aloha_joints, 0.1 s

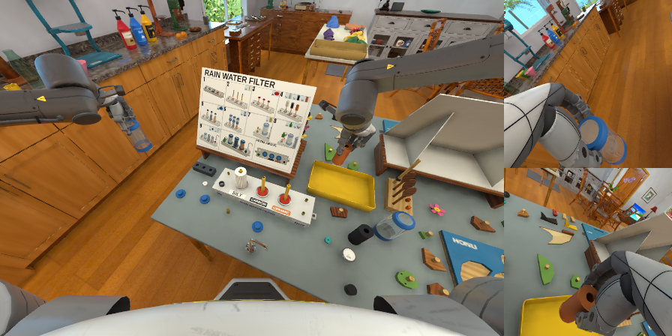R joints 105 70 -109 113 -108 85 -55, 558 -325 184, 1 -1 -100, 50 -87 1, 34, tips 14 26 134, 26 76 135, 7 76 135, -11 46 60. L joints 82 90 -90 119 58 -59 79, 638 440 224, 0 0 -100, -94 -34 1, 51, tips 13 -16 134, 26 -84 136, 7 -83 135, -11 -47 60. Torso joints 719. Base. Head 0 50. Camera 133 1 593, 64 0 -77, 0 -100 0
[1.426, 1.578, -1.571, 2.069, 1.018, -1.037, 1.384, 0.49, 0.013, -0.016, 0.134, 0.026, -0.084, 0.136, 0.007, -0.083, 0.135, -0.011, -0.047, 0.060, 1.831, 1.224, -1.906, 1.976, -1.892, 1.480, -0.965, 0.33, 0.014, 0.026, 0.134, 0.026, 0.076, 0.135, 0.007, 0.076, 0.135, -0.011, 0.046, 0.060, 0.719, 0.000, 0.000, 0.000, -0.001, 0.874]

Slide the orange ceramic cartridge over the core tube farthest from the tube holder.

[1.426, 1.591, -1.570, 2.081, 1.016, -1.035, 1.386, 0.34, 0.014, -0.033, 0.131, 0.025, -0.075, 0.135, 0.007, -0.075, 0.134, -0.011, -0.046, 0.060, 1.838, 1.228, -1.905, 1.991, -1.892, 1.487, -0.955, 0.19, 0.015, 0.039, 0.131, 0.025, 0.070, 0.134, 0.007, 0.068, 0.133, -0.011, 0.046, 0.060, 0.719, -0.011, 0.005, 0.000, -0.001, 0.874]
